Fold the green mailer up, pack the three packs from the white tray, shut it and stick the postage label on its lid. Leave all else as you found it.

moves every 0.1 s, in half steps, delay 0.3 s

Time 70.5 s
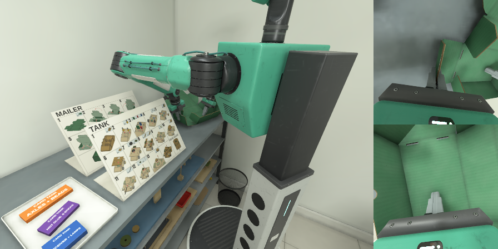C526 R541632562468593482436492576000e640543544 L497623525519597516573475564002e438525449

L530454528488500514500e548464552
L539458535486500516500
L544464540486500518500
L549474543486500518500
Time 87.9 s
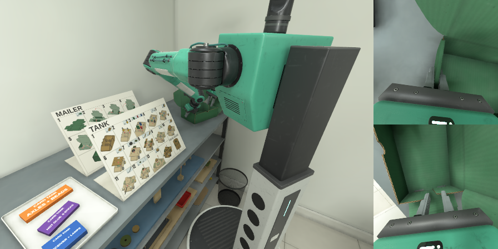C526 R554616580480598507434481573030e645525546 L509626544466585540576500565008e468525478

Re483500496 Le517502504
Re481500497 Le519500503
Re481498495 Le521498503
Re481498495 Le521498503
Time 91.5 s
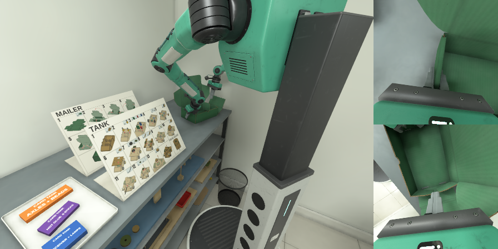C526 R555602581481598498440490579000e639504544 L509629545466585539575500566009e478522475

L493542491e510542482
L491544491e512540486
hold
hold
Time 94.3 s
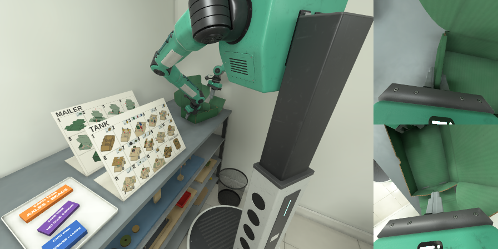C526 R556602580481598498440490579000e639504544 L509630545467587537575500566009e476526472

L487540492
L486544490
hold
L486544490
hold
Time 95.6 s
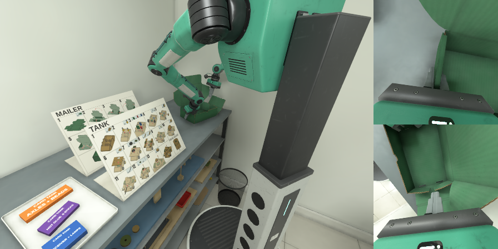C526 R554599583480598499439488578000e639503545 L507630544467586539576499565009e474525471

R475502429500530500500e486486502 L438506479502530502500e441502454
R471500429500528500500 L441506480502528502500e447502453
R474500435500526500500 L449506481502526502500e461494467
R483498452500520500500 L463506485504520501500
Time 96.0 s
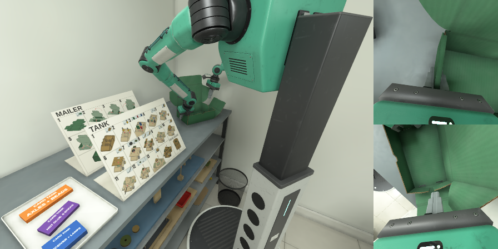C526 R550599570480598503454488588000e639499545 L497629541474586545587500550009e464521467

R491500469500512500500 L476506489504512501500
R496500484 L485506494
L492506497502504502500
hold
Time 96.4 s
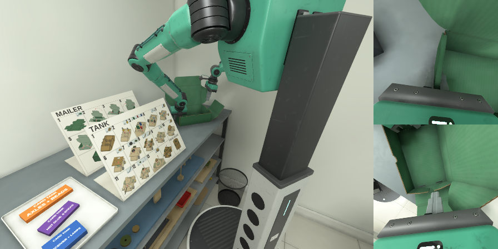C526 R545599558481598507470488595000e636497545 L489629538483586548594499535009e455519460

hold
L493504497
hold
hold
R501498496
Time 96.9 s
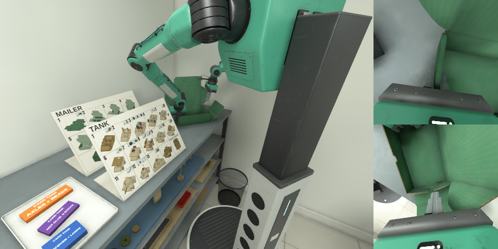C526 R545599557481598507471488595000e635498545 L488629538483586548594500533009e454518459

hold
hold
hold
R504492514501504506500 L493518497504500501506
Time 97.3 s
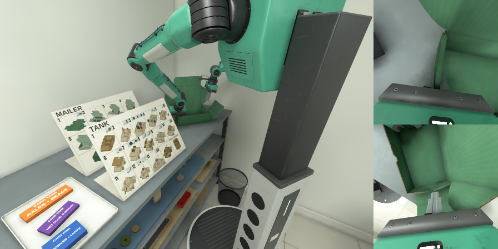C526 R545599557481598507471488595000e636498545 L488629538483586548594500533009e454518459

R507486531502508512500 L493530497
R506488558501516518500 L495530497
R500494583499524520500 L495528497
R496498596495530521500e508520497
R495498590493532519500e503524495
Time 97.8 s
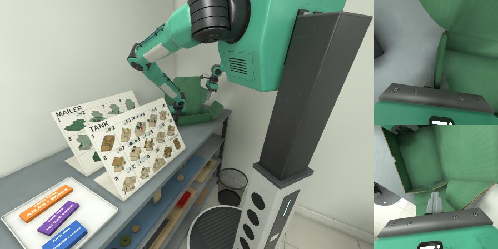C526 R546597560477597508474486596000e639497545 L488630538484587546594499533009e455518460

R508496566488532514500e509524495
R532498536481536507500e519514495
R568500512466550505500e546504493
R596508492454562505507
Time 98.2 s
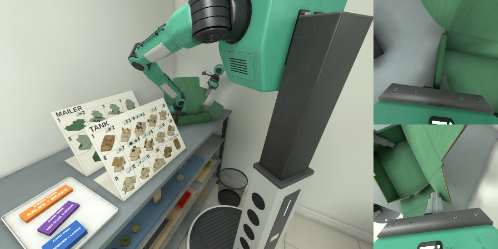C526 R546596579465593511497488599000e642502544 L488630538484588546594500534009e455518460

R595526472450568505500
R578546452450570503506
R564566438450570503500e549534477
R549576432452568503500e537538476
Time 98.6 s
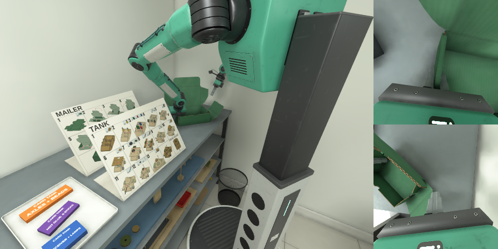C526 R560597583463593501534513593001e653503542 L488630538484588546594500534009e455518460

R523576434460556502500e515544482
R496568442470542500504
R476546459484524500500
R467524479496508501503
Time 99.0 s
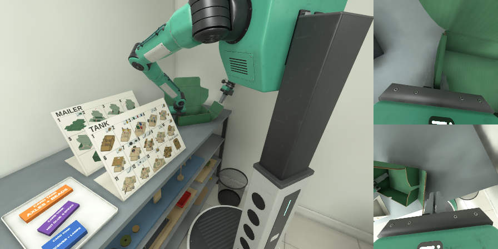C526 R575611571457589487574543552005e665510537 L488630538484588546594500533009e455518460

R476510491
hold
R498498498
hold
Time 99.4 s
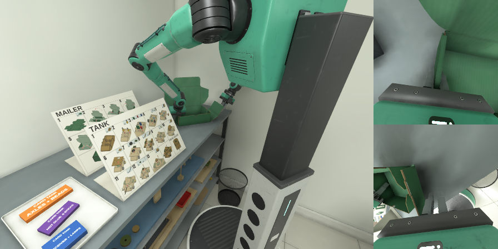C526 R572622562453587484582550528011e663518536 L488630538484587546594500533009e455518460

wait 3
R496498501
hold
R496498501
hold
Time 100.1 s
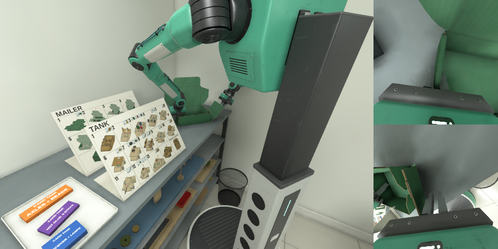C526 R571622562453587484582550529011e662518536 L488630538484587546594500533009e455518460

hold
hold
R487496496
R475494494500500500505
R467494493
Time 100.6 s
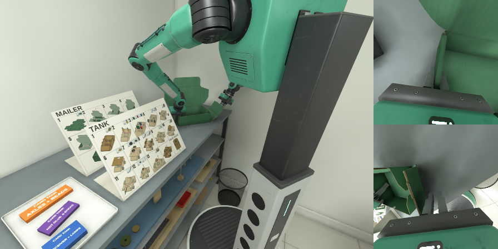C526 R570622562453587484582550529011e662518536 L488630538484587546594500533009e455518460

R467492493500500498506
R468484490e477490509
R470476490500500500520e481484511
R466474489e479486511
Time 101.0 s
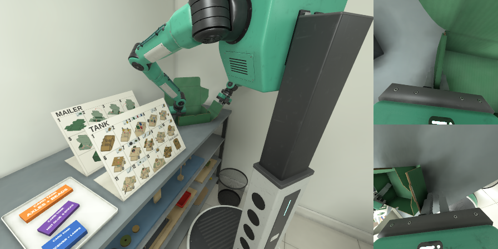C526 R565621561453587484582550529022e659518537 L488630538484587546594500533009e455518460

R457478484500500500516e473490510
R447482482e463494509
R443488480500500500503e457500508
R443496480498500502500e454508507
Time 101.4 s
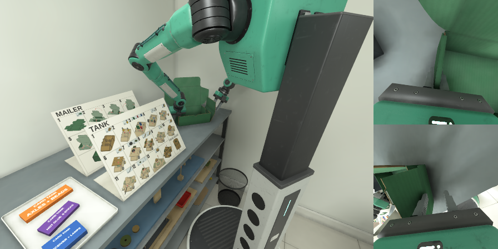C526 R558616559453587484582550529052e655515539 L488630538484587546594500533009e455518460

R447504482
R453510483
R463516485502498498500
R476518489503498490500
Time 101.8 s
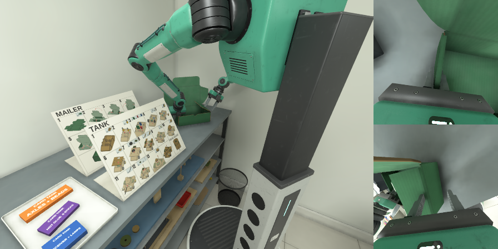C526 R547614555453586483582550528060e648514541 L488630538484587546594499534009e455518460

R485518496506500483500
R485518506515502480500
R482518515525502476497
R488520516535502475500e426474505
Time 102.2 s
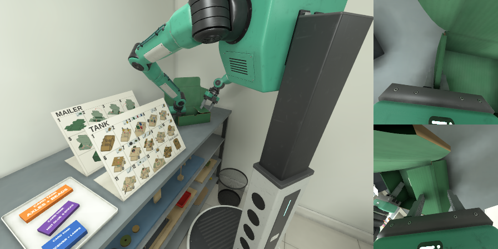C526 R541617553456589484583546530060e639515541 L488630538484587546594500534009e455518460

R496526513541504476500e441496497
R500528512543506478500e452516491
R502526514544508481491e463538485
R502520516543508488500
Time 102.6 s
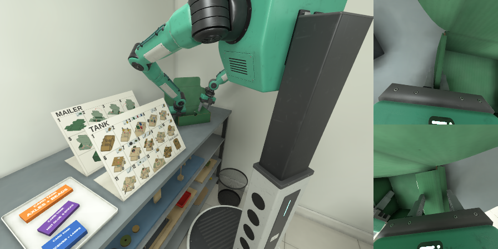C526 R538621555472596504590524536058e626509543 L488630538484587546594500534009e455518460

R506514515542508494490
R508510513535504501500
R510504511523502507488
R514500510513500504500
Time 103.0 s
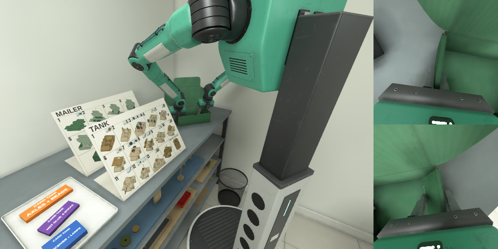C526 R538626558485592536594502535040e618515540 L488630538484587546594500534009e455518460

R515500508504500499490
R513500508502502498481
R511500508502502498490
R507500505501500496493
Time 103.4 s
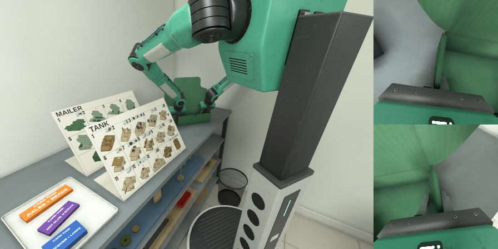C526 R540627559482585549594501534025e619519539 L488630538484587546594500533009e455518460

R500502502499500496493
R502500502500502498495
hold
hold
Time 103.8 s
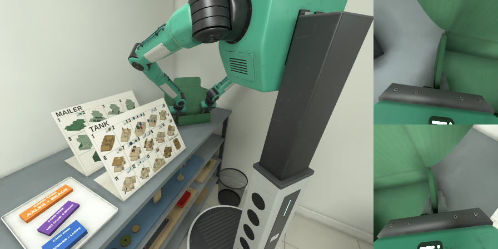C526 R542627560482585550594500534009e621518539 L488630538484587546594500533009e455518460

R500502502500500498506 L495518495
R502504502 L493510495
R502510502 L493512495
R504520501e485512494 L493518495
R504530501 L493526495
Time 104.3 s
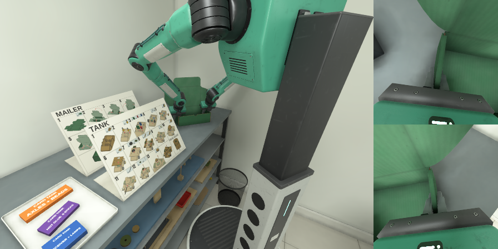C526 R541627560482585550594500534009e621518539 L488630538484587546594500534009e455518460

R504540501 L495532495e507532491
R504544499500502498506 L495540495
R504542501 L493544495
R502540502 L493546495
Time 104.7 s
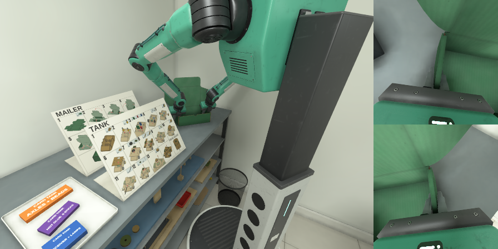C526 R541628561482585550594500534010e620519539 L488630538484587546594500534009e455518460

R503538504
hold
hold
hold
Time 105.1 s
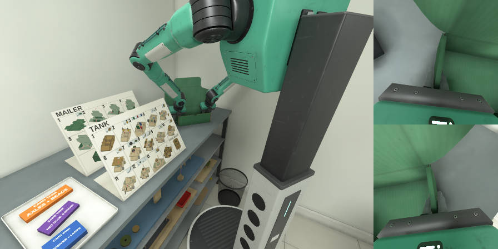C526 R541630560483586548594500534010e619520538 L488630538484587546594500534009e456518461

hold
R503542504
R503546504
hold
R503546506
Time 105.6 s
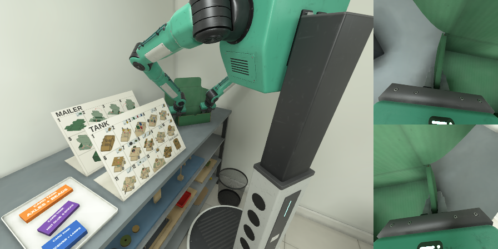C526 R541630560483586547594500534009e619520538 L488630538484587546594500534009e456518461

hold
hold
R503522506e499516492 L493524495
R503502506e506502499 L495506493
